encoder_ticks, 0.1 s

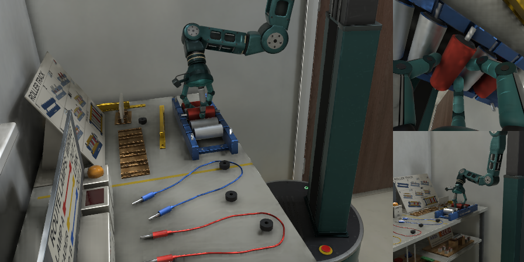R joints -6 2 100 41 -105 90, 370 100 68, 0 0 -100, 27 -96 0, 38, tips 0 -39 153, 19 11 148, -19 11 148. Torso joints 704. Base. Camera 277 1278 603, 8 -88 -46, -100 -7 -5
1982,2072,3185,2516,848,3073,38,0,-39,153,19,11,148,-19,11,148,704,0,0,2048

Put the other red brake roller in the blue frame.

1981,2072,3183,2515,850,3073,23,0,-17,146,10,6,143,-9,5,143,704,0,0,2048
